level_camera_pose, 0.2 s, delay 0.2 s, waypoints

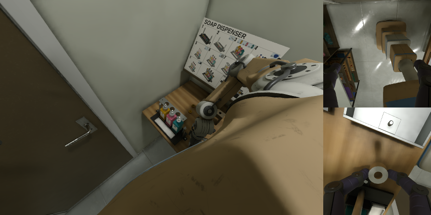R 177 685 218, 0 100 0, -53 0 -85, 27, tips 0 -20 146, 0 23 146. L -381 219 23, 12 98 -14, 77 0 64, 126, tips 0 75 146, 0 -74 147. Base. Head -40 55. Camera 1582, 0 82 57, 100 0 0
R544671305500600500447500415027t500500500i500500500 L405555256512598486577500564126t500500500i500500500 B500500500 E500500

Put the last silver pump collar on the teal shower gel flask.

R544662311500600500468500405013t500513496i500480493
